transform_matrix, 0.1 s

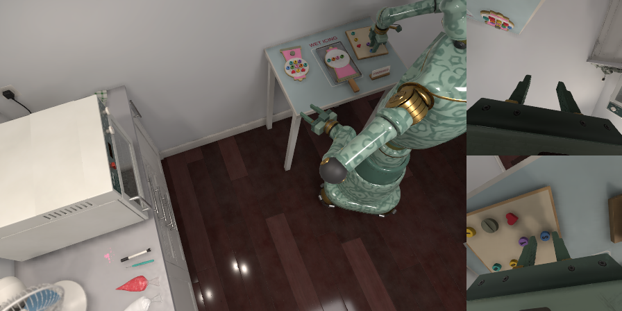R 384 -341 38, 0 1 -100, -77 63 0, 32. L 365 278 171, 97 -13 -19, 13 99 0, 52. Base. Camera 0 1020 1428, 34 -26 -91, -73 -68 -8
right matrix: -0.632 -0.775 0.001 0.384 -0.775 0.632 0.006 -0.341 -0.005 0.003 -1.000 0.038; gripper: 0.032
left matrix: -0.192 0.129 0.973 0.365 0.026 0.992 -0.126 0.278 -0.981 0.001 -0.194 0.171; gripper: 0.052
base: 0.000 0.000 0.000

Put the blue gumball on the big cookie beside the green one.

right matrix: -0.632 -0.775 0.002 0.384 -0.775 0.632 -0.007 -0.340 0.004 -0.006 -1.000 0.028
